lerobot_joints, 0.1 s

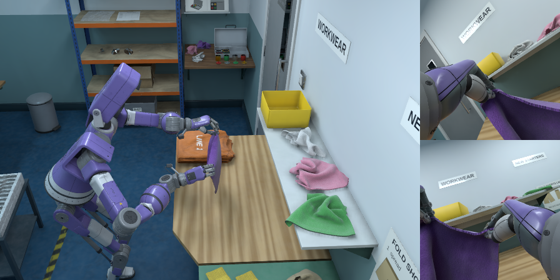R joints 73 51 -70 120 135 54 -31, 586 -95 1055, 76 61 -22, 59 -50 63, 0, tips 14 39 124, 22 49 125, 5 47 125, -13 47 122. L joints 94 24 -58 115 -5 -97 61, 615 67 1147, 68 13 -72, -71 -11 -69, 0, tips 14 -39 124, 21 -53 126, 3 -53 127, -13 -47 122. Torso joints 420. Base. Camera 511 -1472 2141, 4 83 -56, 100 -4 1
{"right_j1.pos": 73.3, "right_j2.pos": 51.1, "right_j3.pos": -69.8, "right_j4.pos": 119.6, "right_j5.pos": 135.1, "right_j6.pos": 53.7, "right_j7.pos": -31.4, "right_grip.pos": 0, "right_thumb_x.pos": 14.5, "right_thumb_y.pos": 38.6, "right_thumb_z.pos": 124.2, "right_index_x.pos": 21.9, "right_index_y.pos": 48.7, "right_index_z.pos": 125.2, "right_middle_x.pos": 4.5, "right_middle_y.pos": 47.2, "right_middle_z.pos": 125.3, "right_ring_x.pos": -12.7, "right_ring_y.pos": 47.2, "right_ring_z.pos": 121.8, "left_j1.pos": 94.0, "left_j2.pos": 23.6, "left_j3.pos": -57.5, "left_j4.pos": 115.5, "left_j5.pos": -4.5, "left_j6.pos": -96.9, "left_j7.pos": 61.0, "left_grip.pos": 0, "left_thumb_x.pos": 13.7, "left_thumb_y.pos": -39.1, "left_thumb_z.pos": 124.0, "left_index_x.pos": 21.4, "left_index_y.pos": -53.1, "left_index_z.pos": 126.4, "left_middle_x.pos": 2.8, "left_middle_y.pos": -53.3, "left_middle_z.pos": 126.7, "left_ring_x.pos": -12.6, "left_ring_y.pos": -47.2, "left_ring_z.pos": 121.7, "t1.pos": 419.8, "forward.pos": 0.0, "left.pos": 0.0, "turn_left.pos": 0.0}

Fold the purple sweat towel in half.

{"right_j1.pos": 76.3, "right_j2.pos": 56.7, "right_j3.pos": -70.7, "right_j4.pos": 122.1, "right_j5.pos": 140.4, "right_j6.pos": 46.7, "right_j7.pos": -34.4, "right_grip.pos": 0, "right_thumb_x.pos": 21.4, "right_thumb_y.pos": 78.6, "right_thumb_z.pos": 101.1, "right_index_x.pos": 17.3, "right_index_y.pos": 23.9, "right_index_z.pos": 111.5, "right_middle_x.pos": 5.2, "right_middle_y.pos": 34.7, "right_middle_z.pos": 117.9, "right_ring_x.pos": -12.7, "right_ring_y.pos": 47.2, "right_ring_z.pos": 121.8, "left_j1.pos": 91.5, "left_j2.pos": 25.7, "left_j3.pos": -57.1, "left_j4.pos": 119.4, "left_j5.pos": -3.2, "left_j6.pos": -96.8, "left_j7.pos": 60.8, "left_grip.pos": 0, "left_thumb_x.pos": 20.5, "left_thumb_y.pos": -78.8, "left_thumb_z.pos": 100.3, "left_index_x.pos": 17.8, "left_index_y.pos": -25.6, "left_index_z.pos": 112.0, "left_middle_x.pos": 4.7, "left_middle_y.pos": -38.9, "left_middle_z.pos": 118.1, "left_ring_x.pos": -12.6, "left_ring_y.pos": -47.7, "left_ring_z.pos": 121.7, "t1.pos": 419.8, "forward.pos": 0.1, "left.pos": 0.0, "turn_left.pos": 0.0}
